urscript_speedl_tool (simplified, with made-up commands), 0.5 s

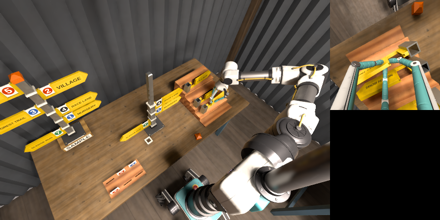R 379 980 708, -6 100 -4, -94 -4 35, 14, tips 0 -11 199, 16 9 199, -9 6 199. Base. Camera 1104, 3 84 53, 100 -3 0

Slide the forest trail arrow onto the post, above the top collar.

speedl(in_tool([0.078, 0.084, -0.196, 0.05, -0.03, -0.63]), a=5)
rq_move(255)
set_thumb([0.000, 0.011, -0.004])
set_index([-0.013, -0.007, -0.005])
set_middle([0.014, -0.009, -0.010])
set_base([0.000, 0.000, 0.000])
